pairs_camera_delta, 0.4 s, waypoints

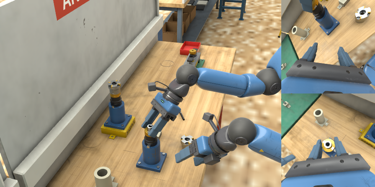R 30 122 1111, -55 81 17, -44 -46 77, 41. L 152 210 1039, -55 48 68, 83 23 51, 68. Camera 849, -5 -84 -53

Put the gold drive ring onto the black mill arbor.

R: position x=+2 y=+3 z=+2 rotation rx=+0.1 ry=+0.2 rz=-0.6 grip=+30 | L: position x=-1 y=+0 z=+0 rotation rx=+0.6 ry=+0.5 rz=-0.2
